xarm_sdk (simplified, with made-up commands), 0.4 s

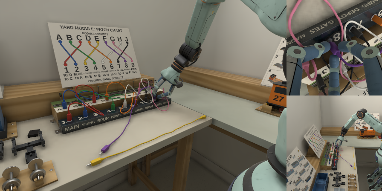R 552 -170 65, 37 39 -84, 59 60 54, 17, tips 0 -17 146, 14 8 146, -15 8 146. Base. Camera -39 349 326, 76 -56 -33, -58 -81 4
arm.set_servo_cartesian([552.4, -170.4, 65.2, 147.5, -0.5, 136.0])
arm.set_gripper_position(103)
arm.move_thumb(0.0, -16.6, 146.3)
arm.move_index(14.3, 8.0, 146.3)
arm.move_middle(-14.7, 8.2, 146.2)
base.move(0.0, 0.0, 0.0)

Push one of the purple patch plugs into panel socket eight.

arm.set_servo_cartesian([556.4, -167.4, 74.8, 163.3, -0.4, 136.4])
arm.set_gripper_position(111)
arm.move_thumb(0.0, -17.1, 146.4)
arm.move_index(14.9, 8.4, 147.0)
arm.move_middle(-15.1, 8.8, 146.2)
